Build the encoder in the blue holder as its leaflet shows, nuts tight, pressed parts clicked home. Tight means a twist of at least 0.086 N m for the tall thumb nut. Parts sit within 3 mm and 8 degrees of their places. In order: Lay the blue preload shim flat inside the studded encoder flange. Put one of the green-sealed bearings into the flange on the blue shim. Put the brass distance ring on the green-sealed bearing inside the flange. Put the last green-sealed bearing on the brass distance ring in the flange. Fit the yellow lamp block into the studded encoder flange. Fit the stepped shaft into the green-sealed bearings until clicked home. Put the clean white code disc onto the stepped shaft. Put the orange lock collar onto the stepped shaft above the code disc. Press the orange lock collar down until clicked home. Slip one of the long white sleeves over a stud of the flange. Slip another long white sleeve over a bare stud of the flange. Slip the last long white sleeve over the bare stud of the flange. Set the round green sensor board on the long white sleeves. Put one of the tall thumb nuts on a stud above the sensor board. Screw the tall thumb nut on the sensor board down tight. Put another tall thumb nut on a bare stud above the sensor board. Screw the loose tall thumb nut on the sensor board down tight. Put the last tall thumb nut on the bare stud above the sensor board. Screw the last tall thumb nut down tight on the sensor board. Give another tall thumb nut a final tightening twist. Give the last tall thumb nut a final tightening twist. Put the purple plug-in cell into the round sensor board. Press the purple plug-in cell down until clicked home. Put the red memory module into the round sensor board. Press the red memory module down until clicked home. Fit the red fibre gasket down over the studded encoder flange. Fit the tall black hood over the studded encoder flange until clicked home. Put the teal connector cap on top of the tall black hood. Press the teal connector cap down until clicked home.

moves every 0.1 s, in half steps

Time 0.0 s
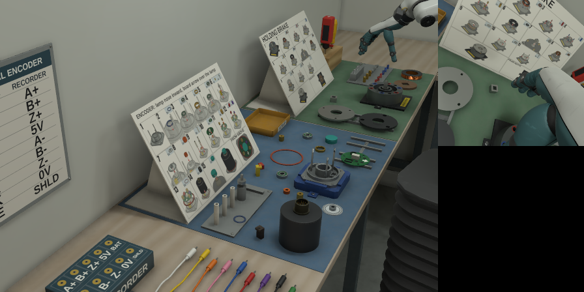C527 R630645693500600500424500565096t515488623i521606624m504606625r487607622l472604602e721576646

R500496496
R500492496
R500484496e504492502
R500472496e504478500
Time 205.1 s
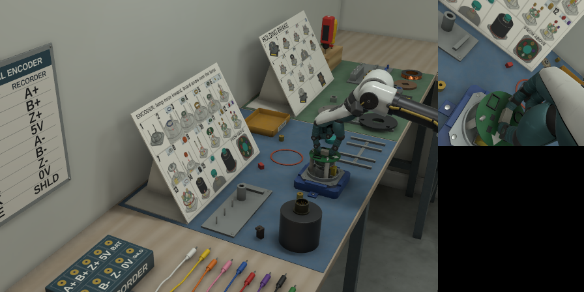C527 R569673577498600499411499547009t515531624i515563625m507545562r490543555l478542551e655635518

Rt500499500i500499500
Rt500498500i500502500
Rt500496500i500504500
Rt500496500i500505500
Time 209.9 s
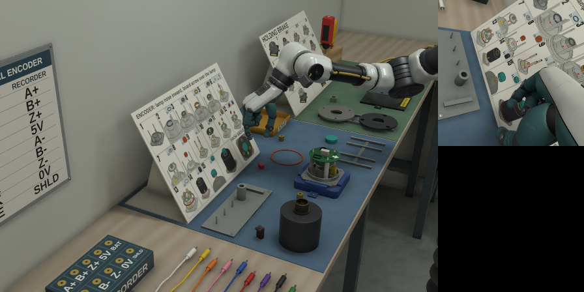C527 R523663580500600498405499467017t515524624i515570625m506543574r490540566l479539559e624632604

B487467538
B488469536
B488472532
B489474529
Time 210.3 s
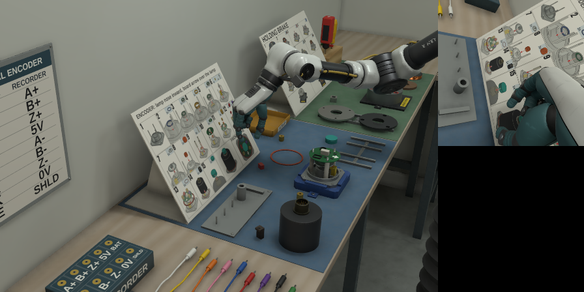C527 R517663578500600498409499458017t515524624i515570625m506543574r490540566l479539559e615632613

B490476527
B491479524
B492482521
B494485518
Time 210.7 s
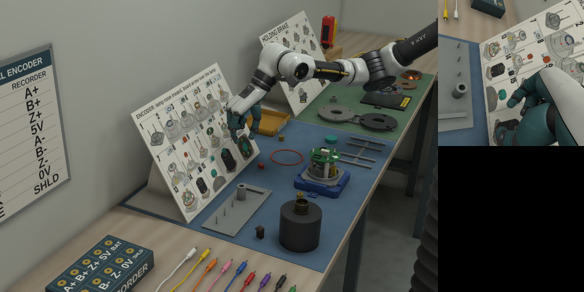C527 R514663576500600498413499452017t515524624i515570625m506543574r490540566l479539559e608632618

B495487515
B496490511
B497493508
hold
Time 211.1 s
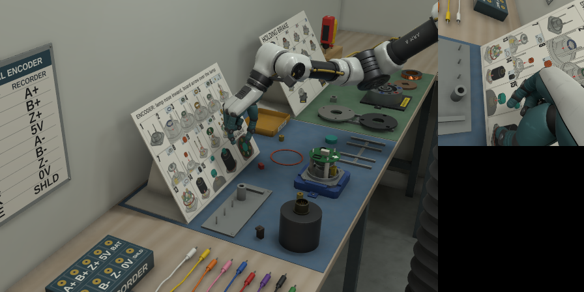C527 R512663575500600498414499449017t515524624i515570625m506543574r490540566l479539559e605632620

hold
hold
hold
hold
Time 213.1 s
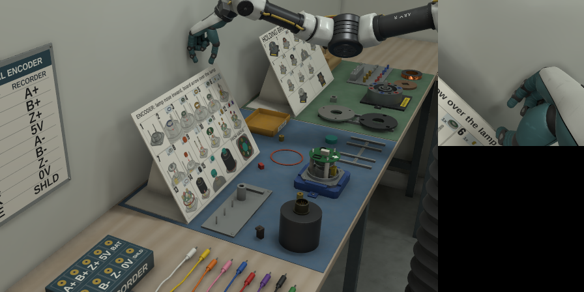C527 R487628634500600499405500531017t515524624i515569625m506543574r490540566l479539559e586607621

R540506579501532502500
R536522559500524500500i500502500
R529546547500518500500
R525576537499514498500i499503500
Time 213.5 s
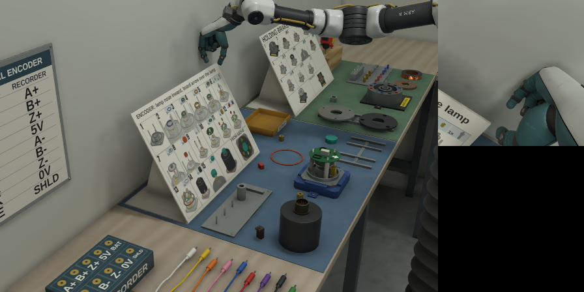C527 R494635645499600500411499545017t515524624i516568625m506543574r490540566l479539559e595604634

R527600535499514498500
R530618533499514498500
R534626536500514500500
R537626535500514500500i500501500
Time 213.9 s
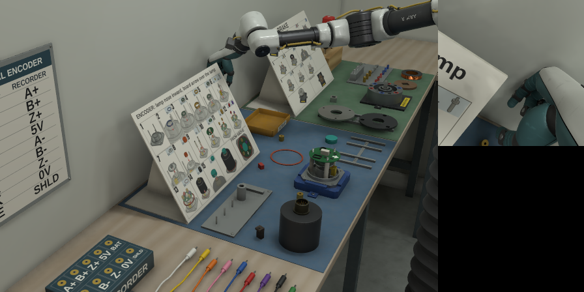C527 R499660654500600500416500554018t515524624i515571625m506543574r490540566l479539559e602608639

R539622534500516500500i500499500
R538608530500514500500
R531590524502510499500i500499500
R521568515502506499500
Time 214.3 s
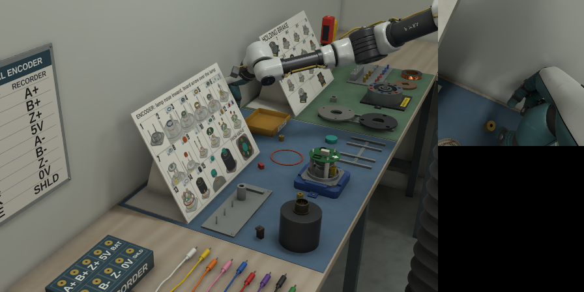C527 R506682660500600500421500561018t515524624i515570625m506543574r490540566l479539559e606618635

R510546505
R504520499
hold
hold
R504494499
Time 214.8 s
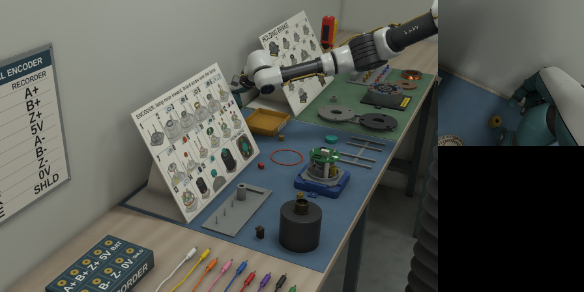C527 R506686660500600500421500562018t515524624i515570625m506543574r490540566l479539559e605622631

hold
R504502499
R505512496500502500500
R504522494
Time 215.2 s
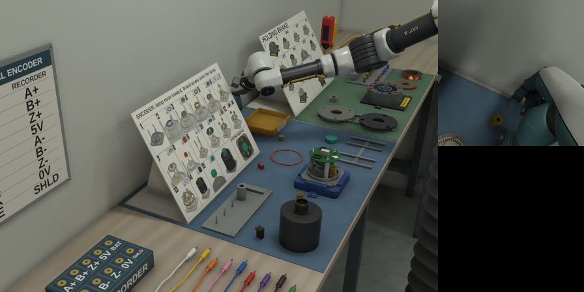C527 R507688660500600500422500562018t515524624i515570625m506543574r490540566l479539559e605623630

R504528494
R503524497
R503516497
R504506499
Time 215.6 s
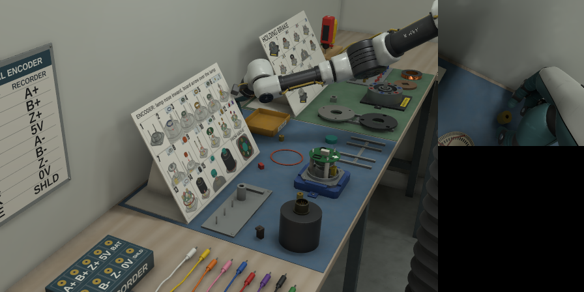C527 R507694660500600500422500562018t515524624i515570625m506543574r490540566l479539559e603626626

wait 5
R503494497
hold
hold
hold
Rt500511500i501488500
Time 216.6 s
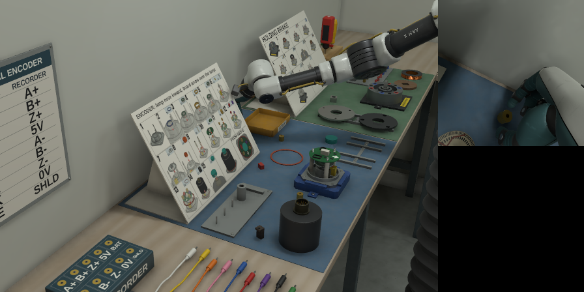C527 R507694660500600500422500562018t515524624i515570625m506543574r490540566l479539559e603626626

R503494497
Rt500505500i500494500
Rt501504499i501495498m500500499r500500499
Rt501509497i501491496m500500497r500500497l500500498
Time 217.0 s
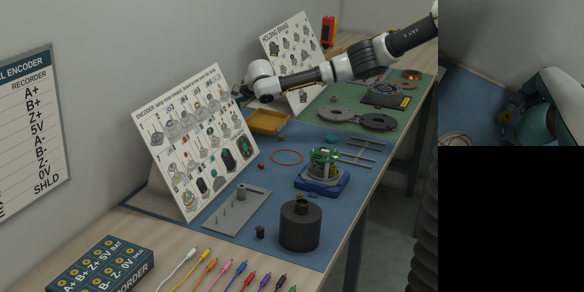C527 R507694660500600500422500562006t515532624i516561625m506543574r490540566l479539559e604626626

Rt501514495i502487495
Rm500500497r500500497l501500497
Rt501513496m500500497r500500497
R504486499m500500497l501501498
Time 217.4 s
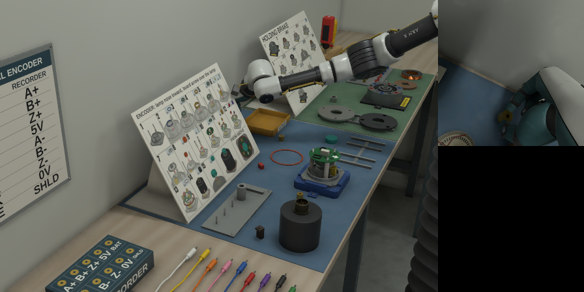C527 R507694660500600500422500562004t515533623i516560625m506544570r491540562l479539556e604626626

R504468499m500500497r500500497l500500498
R500442496
R493416488m500500497r499500497l500500498
R485394478500498500500
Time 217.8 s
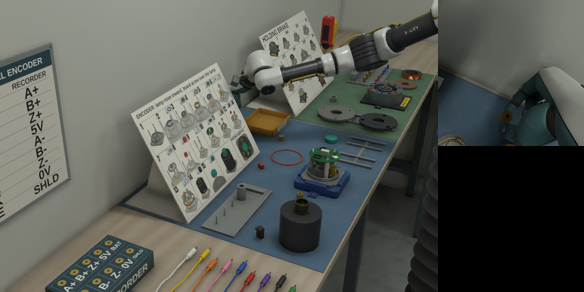C527 R506684659500600500422500562004t515533624i516560625m506544567r490540559l479540554e606621632

R476378471500496500500m500500497r500501498l500501498
R471368464500494500500
R470364462500492500500m500501497l500501498
R475366463500492500500r499501499
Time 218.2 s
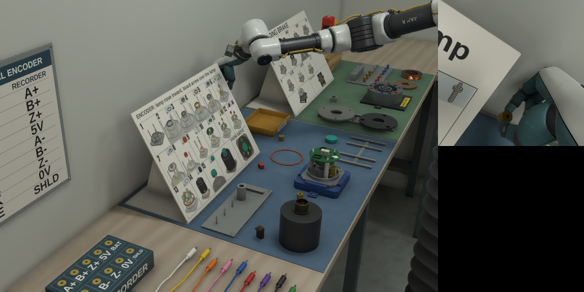C527 R500658653500600500419500559004t515533624i516560625m506544564r491541557l478541552e603610638

R476366462500492500500
R479376463500490500500
R482392466500490500500r500502499l500501500
R481416462500488500500
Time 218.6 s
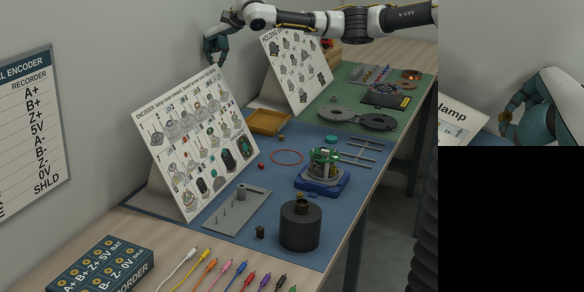C527 R495633645500600501416499554004t515533624i516560625m506545563r490542556l478541551e596604635

R478444455499486498500
R475468441500478500500
R471486426500468500500
R471498406500454500500
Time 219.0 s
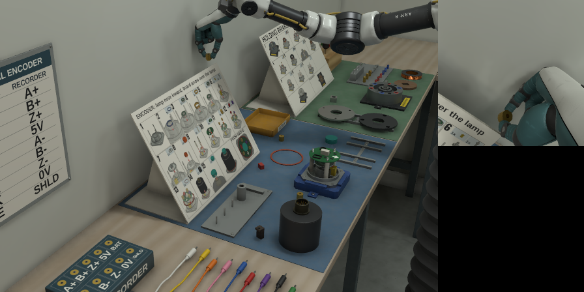C527 R489625634500600500408500540004t515533624i516560625m506545563r490543556l478542551e587607623

R478504384500438500500
R489516373501424502500
R501534373501414502500
R516550378500410500500
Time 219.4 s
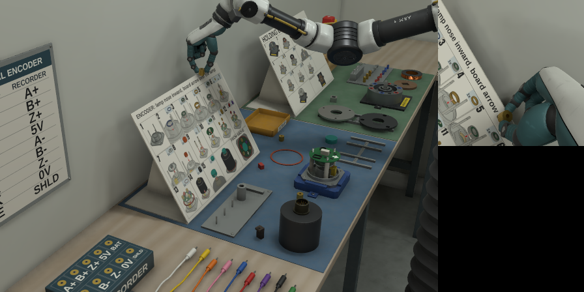C527 R486630609500600501401500489004t515533624i516560625m506545563r490543556l478542551e584612614

R527560384498406501500
R537564391498406501500
R543564397500408500500
R549560401499408498500
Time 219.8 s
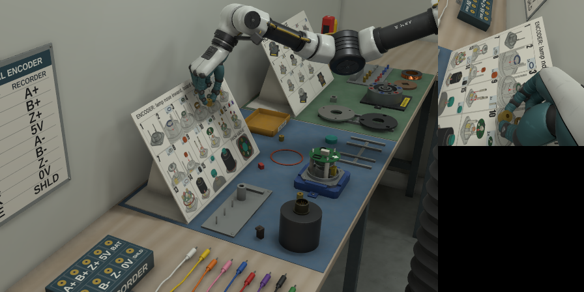C527 R491641588499600501423500436004t515533624i516560625m506545563r490543556l478542551e585617609

R552556404499406498500
R557552409500406500500
R561550409500406500500
R559542421500414500500
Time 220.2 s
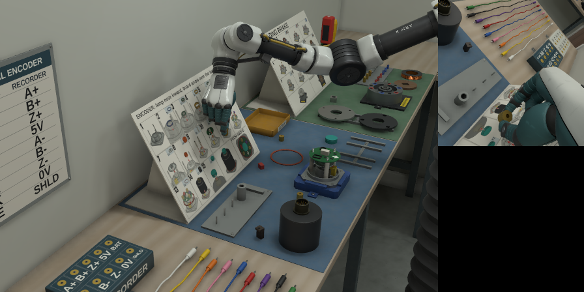C527 R503655567499600501487501401004t515533624i516560625m506545563r490543556l478542551e581619596

R556536429500424500500
R546526447500440500500
R535518463500456500500
R520508479500474500500
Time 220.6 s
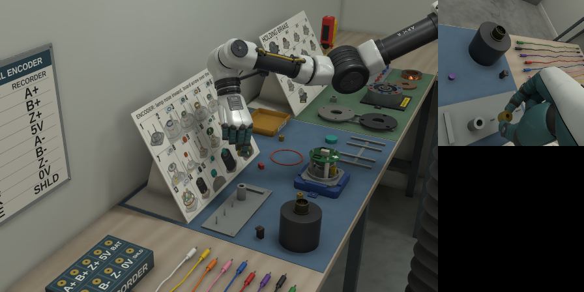C527 R512662555499600500532501405004t515533624i516560625m506545563r490543556l478542551e580619583

R510502492
R506496498
hold
hold
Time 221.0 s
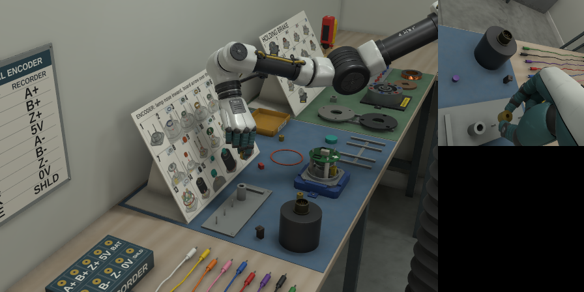C527 R513662554499600500537501407004t515533624i516560625m506545563r490543556l478542551e580619582

R502496499500500500500
hold
R504496499 B497502498
B488507492
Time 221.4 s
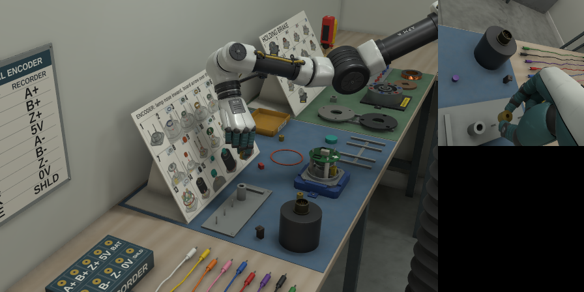C527 R513662554499600500537501407004t515533624i516560625m506545563r490543556l478542551e580618582

B474514484
B462521476
B454526471
B450529468
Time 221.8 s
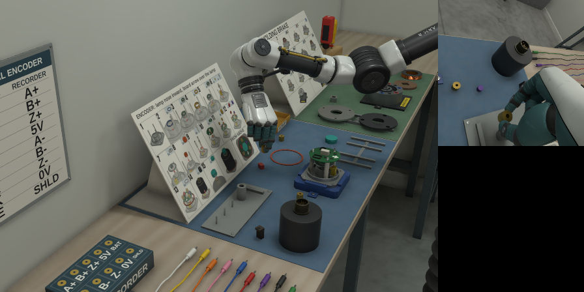C527 R531662565499600500531501405004t515533624i516560625m506545563r490543556l478542551e600620590

R505496497 B450529468
B455527471
Rt502513496i502489497 B462522476
B474515483
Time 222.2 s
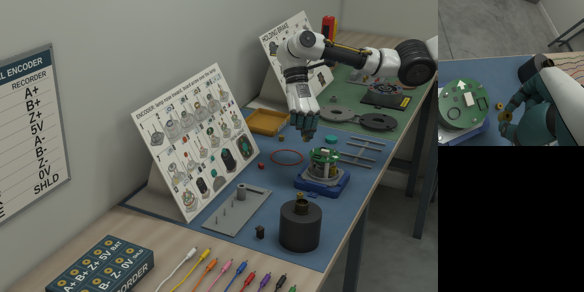C527 R558661577499600500522501402004t515534624i516560625m506545563r490543556l478542551e626618595

B487507491
hold
hold
hold
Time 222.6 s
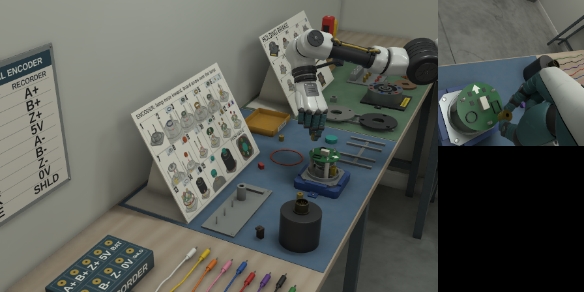C527 R560663580499600500520500402004t515534623i516561625m506545563r490543556l478542551e630617596

hold
hold
hold
hold
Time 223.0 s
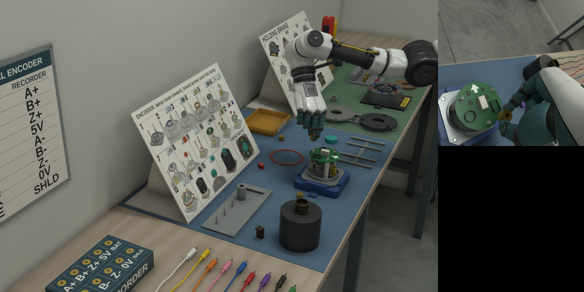C527 R561662579499600501521501402004t515534623i516561625m506545563r490543556l478542551e631619596

hold
hold
hold
R507504503
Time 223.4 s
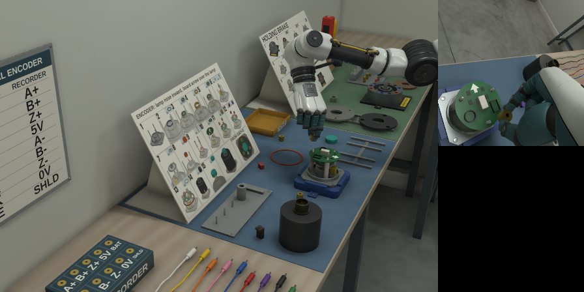C527 R560662579499600500521501402004t515534623i516561625m506545563r490543556l478542551e631618596

R510510505
R510516505
R507514503
hold
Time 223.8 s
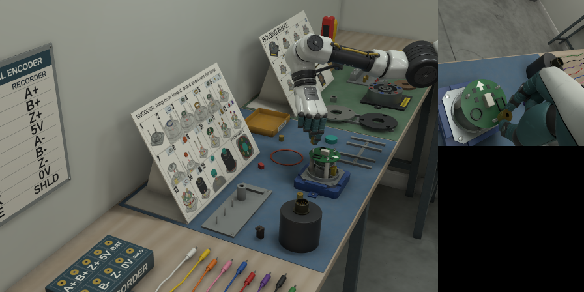C527 R561666581499600500520501402004t515534623i516561625m506545563r490543556l478542551e632620597

R503500498
hold
hold
hold
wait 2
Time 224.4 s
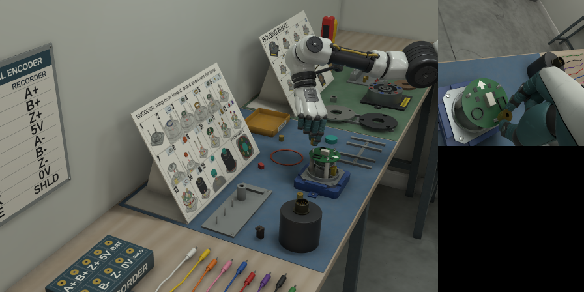C527 R561666581499600500521501402004t515534623i516561625m506545563r490543556l478542551e632620597

R505496501
hold
hold
hold
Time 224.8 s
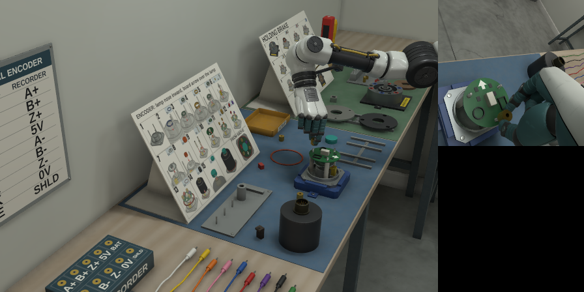C527 R561666581499600500521501402004t515534623i516561625m506545563r490543556l478542551e632620597

R501502497498502497500
R500508496497502495500
R501508497
R502506499
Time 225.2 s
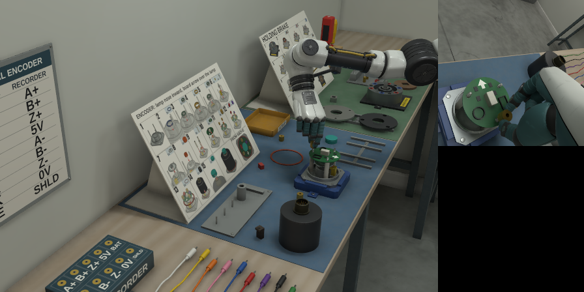C527 R561669581502600499520499402004t515534623i516561625m506545563r490543556l478542551e630618596

R504506500
R504504500
R504506500
R503506498
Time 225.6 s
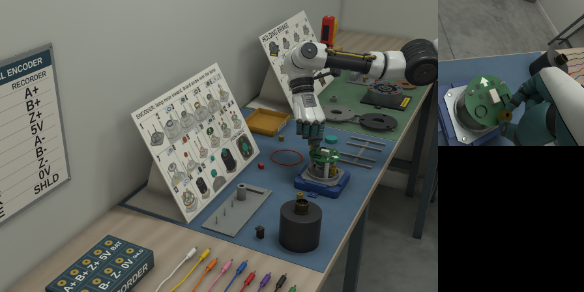C527 R561671581502600499520499402004t515534623i516561625m506545563r490543556l478542551e630618595

hold
hold
hold
R506498499501500502500t501513496i502485495
R506498499502502503500i502484494
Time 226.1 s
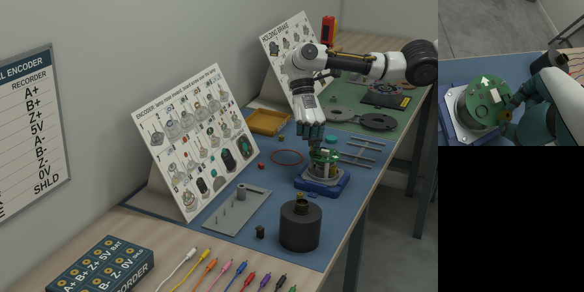C527 R561671580501600499520499402004t515534624i516560625m506545563r490543556l478542551e630618595

R506498499501504502500t501515495i502484494
R504498500500508500500t502515495
R504498500500520500500
R504498500503536501500
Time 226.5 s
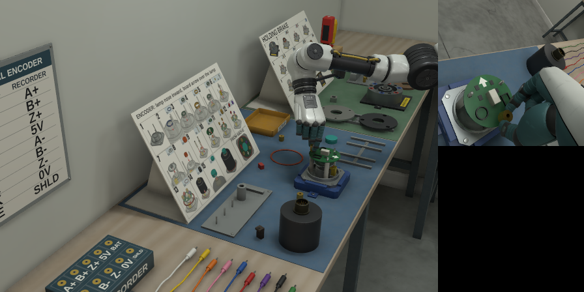C527 R561671580501600500513500401004t515534624i516560625m506545563r490543556l478542551e633621598

R504500500503560501500
R504498500500580500500
R505498501498594501500
R504500500500600500500
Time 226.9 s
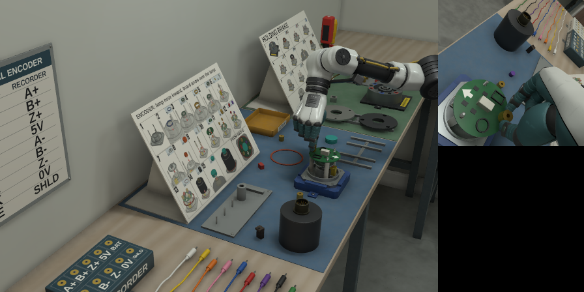C527 R561671581501600500462500408003t514534624i516560625m506545563r490543556l478542551e646633608

R504500500500604500500
R505498497500606500500
R503498498501606502500
R503500498503610501500
